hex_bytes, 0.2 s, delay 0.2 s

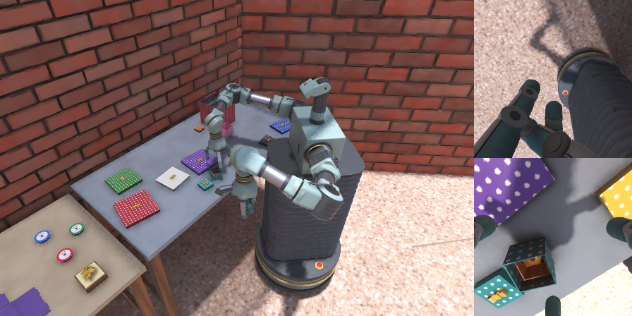R -100 1043 1229, 7 100 -3, 93 -8 -37, 113, tips 0 -66 147, 54 31 147, -56 32 147. L 20 851 731, 0 100 0, -76 0 66, 32, tips 0 -34 130, 16 -14 157, -15 -7 155. Base. Camera 1936, 0 64 77, 100 1 0

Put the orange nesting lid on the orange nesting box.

A7E6B980A81681B5D06888008447F97B47D37F38457CC7F9800800800800800800C5A800800800800800800800800800800800800
